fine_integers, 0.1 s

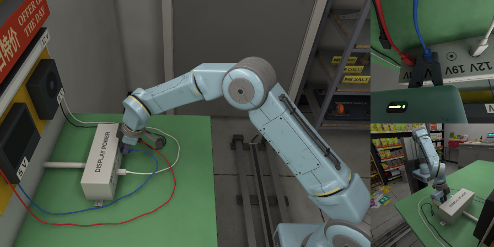R 639 -313 52, 32 0 -95, 0 100 0, 15. Camera 450 359 821, 0 -72 -70, -100 -2 1
63913,-31254,5210,-67,28138,-13,1528

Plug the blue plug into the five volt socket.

63868,-31285,5260,-76,28147,4,2466
